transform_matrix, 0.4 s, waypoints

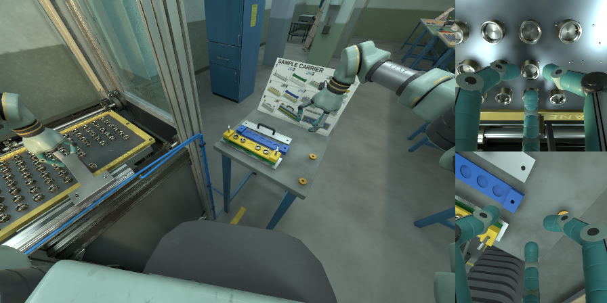R 640 -246 160, 6 13 -99, -48 -86 -14, 48, tips 0 -47 147, 21 12 146, -21 13 146. L 386 669 74, 0 0 -100, 100 2 0, 32, tips 0 24 146, 20 -12 146, -21 -12 147. Base. Head 8 47. Camera 105 13 533, 67 9 -73, 14 -99 0
right matrix: 0.874 -0.483 0.062 0.640 -0.487 -0.864 0.130 -0.246 -0.009 -0.143 -0.990 0.160; gripper: 0.048; thumb: 0.000 -0.047 0.147; index: 0.021 0.012 0.146; middle: -0.021 0.013 0.146
left matrix: -0.023 1.000 -0.002 0.386 1.000 0.023 -0.004 0.669 -0.004 -0.002 -1.000 0.074; gripper: 0.032; thumb: 0.000 0.024 0.146; index: 0.020 -0.012 0.146; middle: -0.021 -0.012 0.147
base: 0.000 0.000 0.000
head: 0.140 0.821

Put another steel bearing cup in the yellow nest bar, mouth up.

right matrix: 0.873 -0.483 0.062 0.640 -0.487 -0.864 0.129 -0.247 -0.009 -0.143 -0.990 0.160
left matrix: -0.011 1.000 0.000 0.384 1.000 0.011 -0.006 0.669 -0.006 0.000 -1.000 0.054; gripper: 0.033
base: 0.001 0.000 -0.001
head: 0.138 0.821
